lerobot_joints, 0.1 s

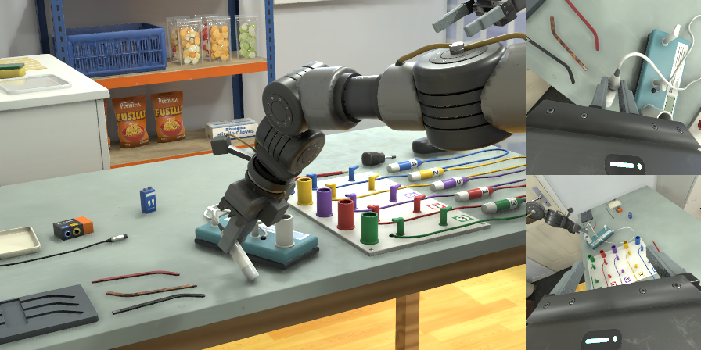R joints -38 71 75 132 -63 10 -82, 423 -460 329, 79 41 -46, 45 -89 -3, 110. L joints 78 -9 -83 31 -51 -18 -87, 756 -37 60, 49 -23 -84, -42 -91 0, 19. Torso joints 691. Camera 474 1003 490, 21 -93 -29, -98 -21 -4
{"right_j1.pos": -38.2, "right_j2.pos": 71.0, "right_j3.pos": 74.8, "right_j4.pos": 131.7, "right_j5.pos": -62.6, "right_j6.pos": 10.0, "right_j7.pos": -81.5, "right_grip.pos": 100, "left_j1.pos": 78.4, "left_j2.pos": -8.8, "left_j3.pos": -82.9, "left_j4.pos": 30.6, "left_j5.pos": -50.5, "left_j6.pos": -18.2, "left_j7.pos": -86.6, "left_grip.pos": 18, "t1.pos": 691.2}

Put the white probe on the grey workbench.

{"right_j1.pos": -38.2, "right_j2.pos": 71.0, "right_j3.pos": 75.0, "right_j4.pos": 131.7, "right_j5.pos": -62.7, "right_j6.pos": 10.1, "right_j7.pos": -81.5, "right_grip.pos": 100, "left_j1.pos": 74.4, "left_j2.pos": -8.7, "left_j3.pos": -85.7, "left_j4.pos": 30.0, "left_j5.pos": -39.0, "left_j6.pos": -17.8, "left_j7.pos": -89.6, "left_grip.pos": 16, "t1.pos": 690.9}
